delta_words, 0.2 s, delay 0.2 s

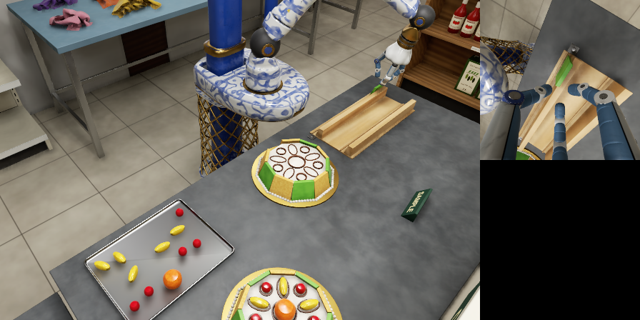R 536 715 1198, -17 97 17, 64 24 -73, 30, tips 0 -23 147, 20 11 147, -20 11 147. Base. Camera 1675, 1 69 73, 100 -1 0

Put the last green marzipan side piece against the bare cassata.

R right 17 down 8 away 12 tipaway 1 ccw 1 close 1i500500500m500500500 B500500500
